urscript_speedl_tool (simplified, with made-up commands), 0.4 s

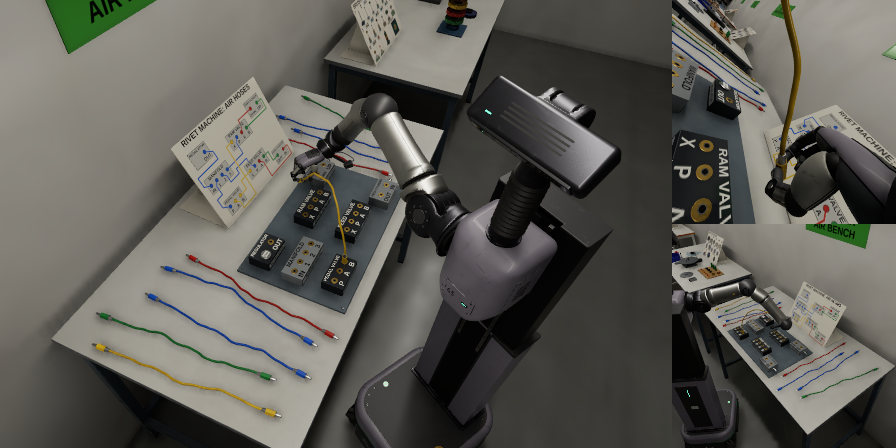R -72 1009 1042, -31 93 -18, -87 -35 -36, 2, tips 16 28 91, 15 49 92, 6 38 52, -9 36 47. Base. Camera 1118, 3 76 65, 100 -4 0

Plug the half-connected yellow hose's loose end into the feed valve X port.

speedl(in_tool([0.106, -0.093, -0.043, -0.23, 0.41, 0.70]), a=5)
rq_move(255)
set_thumb([0.000, 0.000, 0.000])
set_index([0.000, 0.000, 0.000])
set_middle([0.000, 0.000, 0.000])
set_ring([0.000, 0.000, 0.000])
set_base([0.000, 0.000, 0.000])
